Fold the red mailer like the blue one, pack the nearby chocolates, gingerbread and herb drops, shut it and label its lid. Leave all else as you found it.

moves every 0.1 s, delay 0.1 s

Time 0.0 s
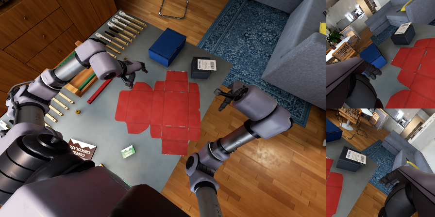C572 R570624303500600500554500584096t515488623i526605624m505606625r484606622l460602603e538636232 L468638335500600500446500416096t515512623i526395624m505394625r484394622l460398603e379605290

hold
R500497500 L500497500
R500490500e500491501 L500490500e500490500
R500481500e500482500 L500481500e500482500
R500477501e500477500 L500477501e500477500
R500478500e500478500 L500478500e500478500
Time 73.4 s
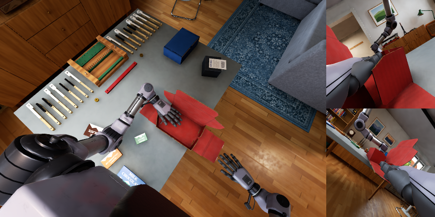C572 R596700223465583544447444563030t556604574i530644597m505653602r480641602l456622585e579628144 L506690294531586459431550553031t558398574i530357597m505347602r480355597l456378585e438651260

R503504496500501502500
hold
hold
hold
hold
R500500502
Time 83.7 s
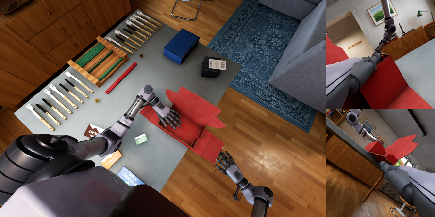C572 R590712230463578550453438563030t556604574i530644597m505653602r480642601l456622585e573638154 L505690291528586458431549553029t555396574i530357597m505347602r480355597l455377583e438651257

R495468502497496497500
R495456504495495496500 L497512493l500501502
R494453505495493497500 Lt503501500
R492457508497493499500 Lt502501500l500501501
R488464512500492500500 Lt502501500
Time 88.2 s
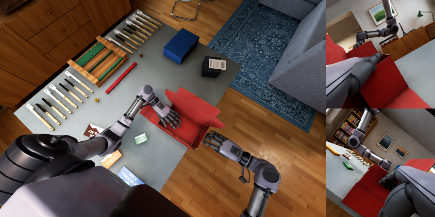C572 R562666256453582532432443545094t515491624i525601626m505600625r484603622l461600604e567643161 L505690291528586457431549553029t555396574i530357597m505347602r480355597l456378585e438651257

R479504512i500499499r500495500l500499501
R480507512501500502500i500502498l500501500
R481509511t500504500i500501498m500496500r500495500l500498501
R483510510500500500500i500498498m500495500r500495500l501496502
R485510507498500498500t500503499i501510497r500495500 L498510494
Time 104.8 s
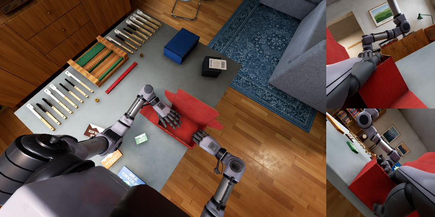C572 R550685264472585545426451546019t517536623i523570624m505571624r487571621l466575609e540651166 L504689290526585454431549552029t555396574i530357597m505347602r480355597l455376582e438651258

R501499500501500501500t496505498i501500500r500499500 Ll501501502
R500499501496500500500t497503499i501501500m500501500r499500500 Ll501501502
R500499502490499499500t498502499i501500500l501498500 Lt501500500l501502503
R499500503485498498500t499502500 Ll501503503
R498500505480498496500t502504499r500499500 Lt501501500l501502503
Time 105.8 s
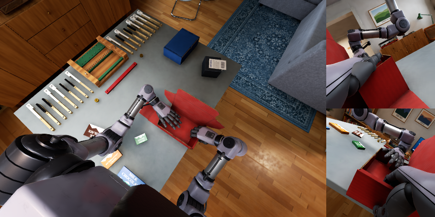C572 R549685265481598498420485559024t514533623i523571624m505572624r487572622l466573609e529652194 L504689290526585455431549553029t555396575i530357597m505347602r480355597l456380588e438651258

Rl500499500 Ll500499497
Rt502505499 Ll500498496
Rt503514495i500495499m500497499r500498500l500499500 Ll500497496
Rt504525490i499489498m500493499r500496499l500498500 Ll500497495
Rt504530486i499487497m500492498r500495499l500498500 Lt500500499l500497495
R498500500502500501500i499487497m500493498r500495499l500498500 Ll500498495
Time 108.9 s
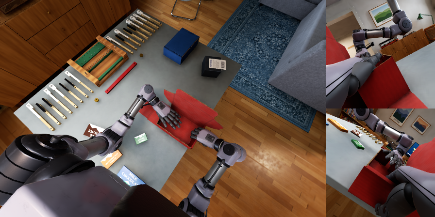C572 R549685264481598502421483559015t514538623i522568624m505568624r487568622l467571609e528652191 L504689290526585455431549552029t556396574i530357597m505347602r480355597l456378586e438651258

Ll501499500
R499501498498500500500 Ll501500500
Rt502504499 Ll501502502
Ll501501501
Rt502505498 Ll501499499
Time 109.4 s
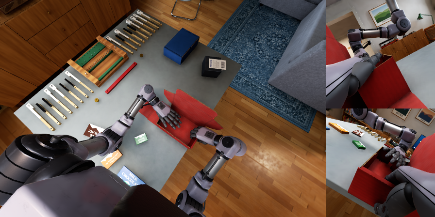C572 R549685264481598497421486559015t514539623i522568624m505568624r487568622l467571609e528652193 L504689290526585454431550552029t556396574i530357597m505347602r480355597l456379586e438651258

Rt502514494i500495499m500497499r500497499l500499500 Ll500498498
Rt504525488i499488497m500494498r500496499l500498500 Ll501499498
R499500499503500500500t505528486i499487497m500493498r500495499 Ll501499499
R499500498507501500500l500498500 Ll501500499
R499500496515503501500l500498500 Ll501500500
R498500495524504501500i499487496m500493498r500495499 Ll501500500
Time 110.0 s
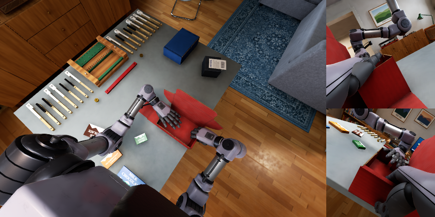C572 R549686264480598507422480559008t514542622i522565624m505566624r488566622l467569609e529652187 L504689290526585454431550552029t556396574i530357597m505347602r480355597l456378584e438651258

R498501494530504501500t505526487r500495498l500498500 Ll501500501
R499500495532505502500r500495499 Ll501500501
R500500496526505502500i499491497r500496499 Ll501500501
R500501496520504502500t502529485m500498499r500497499l500497500 Ll501500500
R499503496514501502500t500531485i499492499m500499500r500497499l500497500 Ll501500500
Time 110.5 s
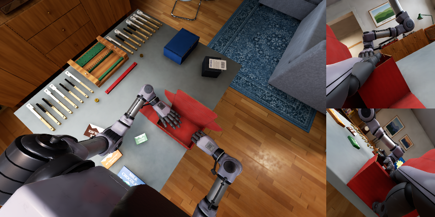C572 R549685263482587546426457552010t519538623i522563623m505562623r488564621l467572609e532651164 L504689290526585454431549552029t555396574i530357597m505347602r480355597l456378585e438651258

Rt498532484l501497500 Ll501500500
Ll501500500
Ri499488497r500497499l501497500 Ll501500500
Ll501500500
Rt498532484l502497500 Lt500500499l501500500
Rt497532484i499490497l502497500 Ll501500500
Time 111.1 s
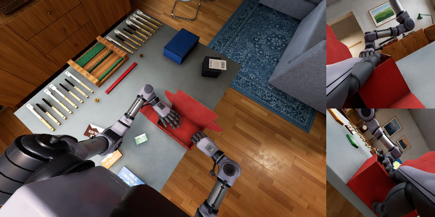C572 R549685263483586548426457552011t518538623i522564623m505563624r488564622l466573609e532651163 L504689290526585455431549553029t555396574i530357597m505347602r480355597l456378585e438651258

R498504498500494501500i499490498l502497500 Ll501500500
R497504498488489500500l503496500 Lt500501500l501500501
R497505500483488500500l503496500 Lt499500501l501500500
R497506501486490499500l503497500 Lt501501501l501500500
R497507501490493499500 Lt502501501l501500500
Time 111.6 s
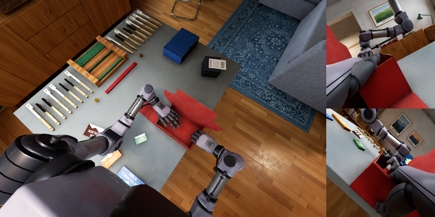C572 R548686262481595525419470551006t511542622i522564624m505564624r488564621l467569609e531653177 L505689290526585454431549553029t554396574i530357597m505347602r480355597l456378585e438651258

R496508501493496499500t504527486i499489496m500496498r500497499l500498500 Lt501500500l501500501
R496511501496498499500 Lt501500500l501500501
R496514501497499499500t508525487i499488496m500495498r500497499l500498500 Ll501500500
R496514501498499500500 Ll501499499
R495513501 Lt501500501l501499499
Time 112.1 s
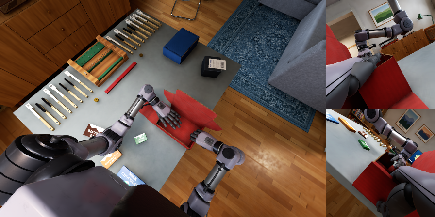C572 R549687262483597518417476550005t513545621i522565624m505564624r488564621l468567609e529653182 L505689290526585454431550552029t555396574i530357597m505347602r480355597l456378585e438651258

Ll501500500
Ll501500501
Ll501500500
R496508500 Ll501500500
R498502499l500498500 Ll501500500
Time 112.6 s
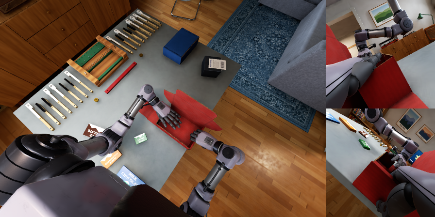C572 R549687262483597518417476550005t513545621i522565624m505564624r488564621l468567609e529653182 L505689290526585455431549552030t556396574i530357597m505347602r480355597l456378585e438651258

R499500500 Ll501500500
R499499502 L498505499l501500500
R498499504 L497505501t499500500l501500500
R495499506l500499500 L495505504l501500500
R494501506 L495505504l501500500
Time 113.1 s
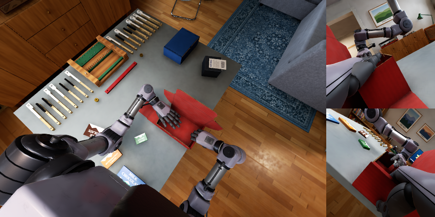C572 R549686263483597517416477550004t513545621i522564624m505564624r488563621l468565609e529653184 L504689291526585455431549552029t555396574i530357597m505347602r480355597l456378585e438651259

R496502504 L496505503t499499500l501500500
R498502501 Ll501500500
Lt500500501l501500501
Ll501499500
Lt501501500l501500500
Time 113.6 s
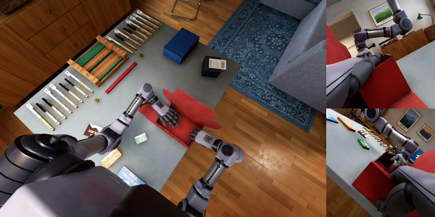C572 R548686264483597517416477550004t513545621i522564624m505564624r488563621l468565609e528652185 L503689292527585455431549552030t556396575i530357597m505347602r480355597l456378585e437651259

Lt499500500l501499499
Ll501499499
Ll501500500
Lt499499500l501500501
R499502500 Ll501501501
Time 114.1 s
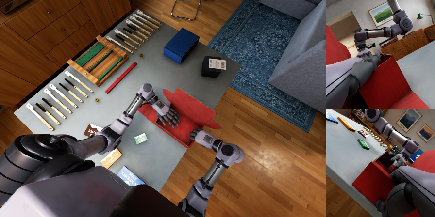C572 R548686264483597517416477550004t513545621i522564624m505564624r488563621l468565609e528652185 L503689292526585455431549553029t555396574i530357597m505347602r480355597l456377585e437651260

R500501500t506522489i499489497l499499500 Ll501500501
Rt502510496i500495499m500498499r500499500 Lt499500501l501500500
R500501499t500499500i500500499m500501500r500501500l500501500 Lt500501501l501500500
Ri500501500 Lt501501501l501499499
Rm500501500r500501500l500501500 L499505499t500501500l501500500
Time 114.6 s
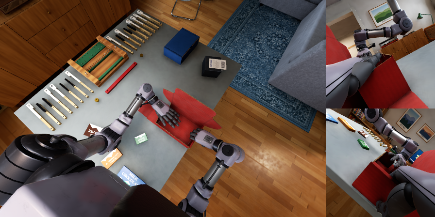C572 R548686264483597517416477550008t512543621i522566624m505565624r488564621l468566609e528652185 L503689292526585455431549552029t556396575i530357597m505347602r480355597l456378585e437651259

Rt501500500i500501500m500501500r500501500l500501500 Lt499500500l501500500
Rt500499500i500501500m500502500r500502500l500502500 Lt499500500l501500500
Rt500492501i501506500m500505500r500505500l499505500 L500505498t499499500l501500500
Rt501480502i501511501m500509501r499508500l498507500 Ll501500500
Rt502481502i501512501m500507501l498508500 Lt501500500l501500501
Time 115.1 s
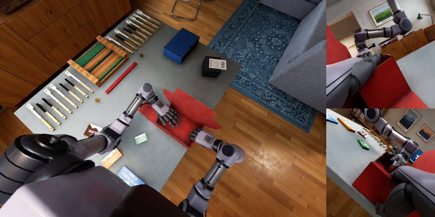C572 R548687264482597517417476550023t513534623i523573624m505571624r487570621l467572609e529653185 L503689292526585455431549553029t555396574i530357597m505347602r480355597l456378585e437651260

Rm500503501r500503500l499504500 Ll501500500
Rt501495501i500501500m500499500l500501500 Lt502501500l501501501
Ri500498500l500498500 Lt500500501l502503503
Ri500496500m500499500 Lt500501500l501499498
Lt499500500l500497496
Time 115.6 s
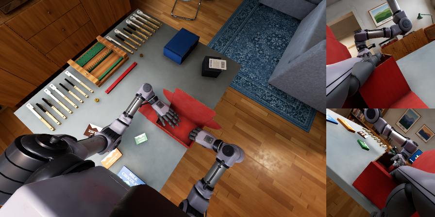C572 R548687264482597517417476550040t514521624i523578625m505573625r487573621l466574609e529653185 L503689292527585455431549553030t558397574i530357597m505347602r480355597l457382590e437651259

Ri500497500 Lt497499500l500496494
Ri500497500 Lt497499500l500497495
Lt497499500l500497495
Lt500500501l500497495
R500500500 Lt498500500l500498495
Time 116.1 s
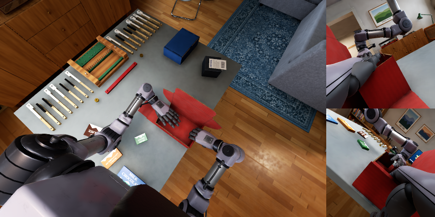C572 R548687264482597517417476550038t515521624i523574625m505573625r487573621l466574609e529653185 L503689292527585455431549553029t554396574i530357597m505347602r480355597l456379587e437651260

R499491501498502502500i500499500 Lt499500500l500497494
R497478502496505504500 Lt501500500l501499496
R497469502495506505500 Ll501498496
R497468501496505505500i500499500 Lt502501500l501499498
R501472499497502503500 Lt501501500l501499500
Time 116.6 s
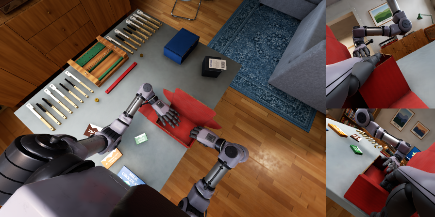C572 R547676265478597513422474557037t515521624i523573625m505573625r487573621l466574609e529652187 L503689292526585455431549552029t555396574i530357597m505347602r480355597l455376580e437651260

R505475495 Ll501500501
R509483493498499498500 Lt500500501l501500502
R511493492497497495500 Lt500500501l501501502
R509502494496497495500 Ll501501502
R505508497 Lt501500500l501501502
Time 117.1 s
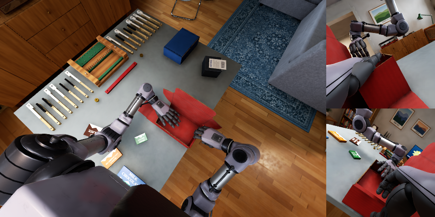C572 R551669262482598508420480556037t515521624i523573625m505573625r487573621l466574609e534652188 L503689292526585455431549552030t556396575i530357597m505347602r480355597l455377583e437651260

R502511499 Lt501501500l501500502
R501511498 Lt502501500l501500501
R501513497 Lt499500500l501501501
R502515497m500501503 Ll501500500
R503515496 Lt499500500l501501501
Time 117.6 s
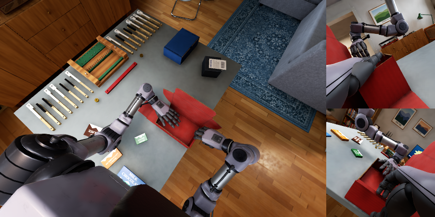C572 R551671262481598509419479555037t515521624i523573625m505573623r487573621l466574609e535652186 L503689292526585455431549552030t556397574i530357597m505347602r480355597l456377584e437651260

Lt498499500l501501501
R501515497i500499501m500500504 Lt501500500l501501501
Ri500498501m500500505 Lt499499500l501501501
Ll501501502
R501515497i500498501m500500505 Ll501501502
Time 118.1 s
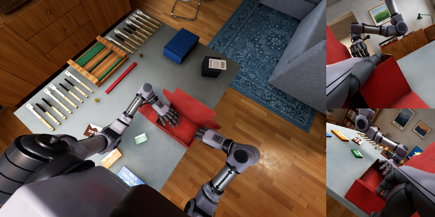C572 R552670262480597510419477555038t515521624i523574626m505573623r487573621l466574609e536652185 L503689292527585455431549553029t556396574i530357597m505347602r480355597l456379586e437651260

Ri500498500m500500505 Ll501500501
Lt500501501l501499499
R501515497i500497500m500501505 Ll501499499
R501508497 Lt500500501l501499499
R500501497496501498500m500501506 Ll501499499
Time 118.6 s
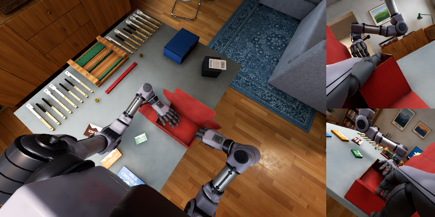C572 R552670261480597510419478555037t515521624i523573626m505573625r487573621l466574609e537652185 L503689292526585455431549553030t556396575i530357597m505347602r480355597l456378586e437651260

R496499500498498500500 Ll501499499
R491498504501495501500t500502500i500496499m500497500r500499500l500498500 Lt500500501l501499499
R486499507503493502500t500505500i499493499m500495498r500496500l501495500 Lt499500500l501500500
R485501508505492503500m500494498l501495500 Lt499500500l501500500
R491510505t500505500m500495498r500496500l501495500 Lt497499500l501500500
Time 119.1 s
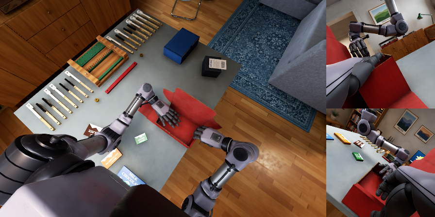C572 R547669264477596512416474547026t515525624i522565625m505566626r487570621l467570609e534652190 L503689292526585455431549552030t557397574i530357597m505347602r480355597l456378585e437651259

R498519501501498501500t500504500i500497500m500496499r500496500l501495500 Lt499499500l501500500
R500518499t500504500i500497500m500494499r500496500l501495500 Lt498499500l501500500
R500510499t500504500i500496500r500496500l501495500 Lt501500500l501500501
Rt500504500i500496500m500495500r500496500l501495500 L500503499l501500501
R500501500t500504500i500496500m500496500r500496500l501495500 L500500499t500501500l501500501
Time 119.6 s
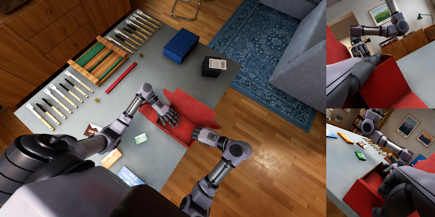C572 R546675264476596513415472545014t515530624i522561625m505559625r488564621l469563609e532652189 L503689292526585455431549552029t556396574i530357597m505347602r480355597l456378585e437651260

Rt500505500i500496500m500495500r500496500l501495500 L500489499t498500500l501499500
R501501500t500505500i500501500m500500499r500496500l501495500 L499477500l501499499
R501504499t500501500i500500501m500499500r500496500l501495500 L492471505500499500500l500499498
R501506499t502512496i499493498m500496498r501494500l501496500 L481473513502497500500l500499498
R500507499t503524490i499486495m500491497r501493500 L461478526506494499500
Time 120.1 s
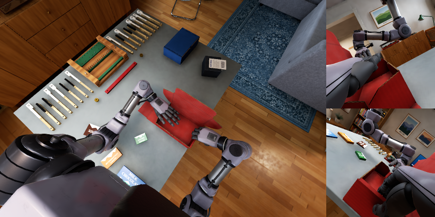C572 R547676264476596513415472545007t515536624i521559626m505557625r488557621l470555610e532652189 L499679294527586456429549551030t555396574i530357597m505347602r480355597l456379586e430650262

R500507499t504532484i499482491m500488494l500496499 L441483539509490499500
Rt504530485r500495498l500495499 L423486550512488499500l500498498
R499506500i498481492m500488494r500494497l500495499 L417488553513487498500
Rl500495499 L434491543510489499500
Rl500495498 L466496522505494500500l500499498
